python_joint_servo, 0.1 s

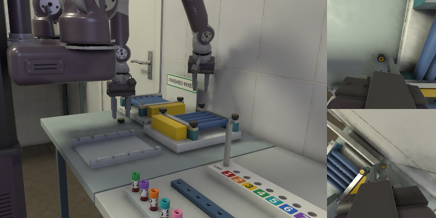R joints -19 45 28 71 39 20 -67, 559 31 130, 26 32 -91, 77 -64 0, 33. L joints -18 6 85 88 2 2 97, 267 120 33, 0 0 -100, 99 -17 0, 39. Torso joints 831. Base. Camera -159 -872 339, 51 82 -25, 86 -52 3
right.servo_j([-0.328, 0.785, 0.482, 1.236, 0.684, 0.345, -1.163])
right.gripper.move(0.033)
left.servo_j([-0.322, 0.096, 1.484, 1.528, 0.031, 0.034, 1.693])
left.gripper.move(0.039)
torso.move(0.831)
base.move(0.000, 0.000, 0.000)

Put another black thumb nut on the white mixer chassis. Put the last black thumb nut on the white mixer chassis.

right.servo_j([-0.327, 0.830, 0.535, 1.175, 0.760, 0.316, -1.244])
left.servo_j([-0.323, 0.093, 1.485, 1.530, 0.033, 0.033, 1.693])
